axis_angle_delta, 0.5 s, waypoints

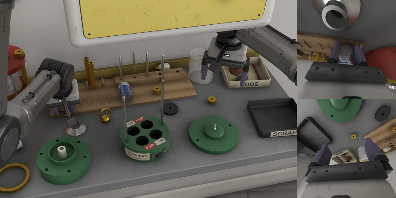R 241 -240 130, 0 0 -100, 48 88 0, 94. L 335 204 19, 35 0 -94, 0 100 0, 36. Base. Camera -558 140 786, 74 -16 -65, -21 -98 0

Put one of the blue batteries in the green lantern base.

left position: 0.0 0.0 1.7; gripper: 2.6
base: 0.0 0.0 0.0
